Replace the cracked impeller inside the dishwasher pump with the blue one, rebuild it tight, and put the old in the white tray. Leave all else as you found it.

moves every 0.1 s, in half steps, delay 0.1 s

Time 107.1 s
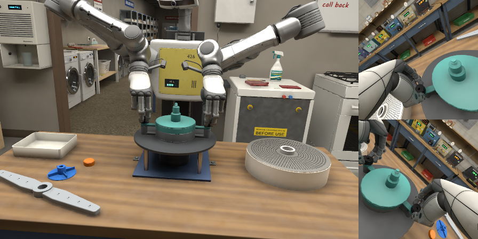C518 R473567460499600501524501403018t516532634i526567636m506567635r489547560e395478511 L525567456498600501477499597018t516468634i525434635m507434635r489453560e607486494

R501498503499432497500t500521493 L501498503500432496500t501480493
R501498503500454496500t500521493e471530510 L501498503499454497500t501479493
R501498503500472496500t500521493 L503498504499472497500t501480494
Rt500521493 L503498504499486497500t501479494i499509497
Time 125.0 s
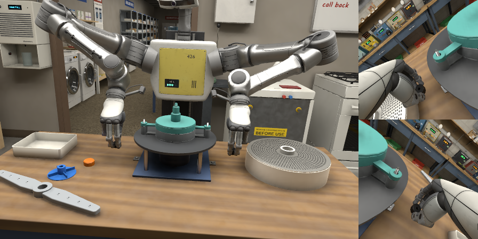C518 R450593459500600500494500400017t516532634i527566635m506566635r489547560e385494510 L547593452500600500506500600017t516468634i527435636m506434635r489453560e629511502

R500540504t500526491 L501542503t499480494
R501526503t500526491 L501528503t499480494
R499516502t500526490 L498516504t499480493
R499508502t500526490 L499506502t499480493
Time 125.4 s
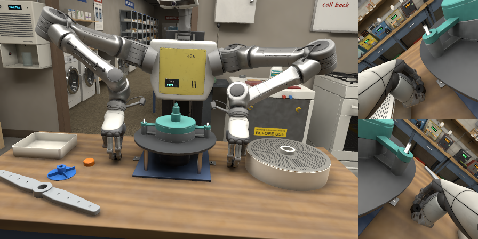C518 R450601459500600500494500400017t516532634i527566635m506566635r489547560e386498508 L547601453500600500506500600018t515469634i526435636m506434635r489453560e629516501

Rt500526491 Lt499480493
Rt500526491 Lt499477493i498514495m500509497
Rt499526491 Lt499474491i497515494m500510496
Rt499522493i497488496m500491496 Lt499478493i498513495m500508496
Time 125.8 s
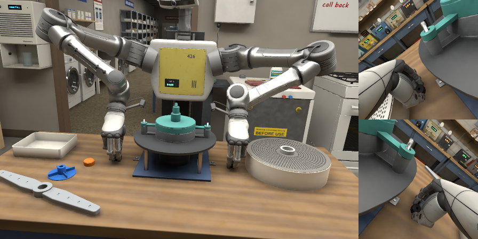C518 R450602459500600500494500400017t516532634i527566635m506565635r489547560e386498507 L547602452499600500506500600018t515468634i526435636m506434635r489453560e629517500

Rt500508498i499495499m500497499 Lt499492498i499505499m500503499
Rt500500499i500501500m500501500 Lt500501500i500499500m500499500
Rt500499500
Ri500501500m500501500 Li500498500m500499500
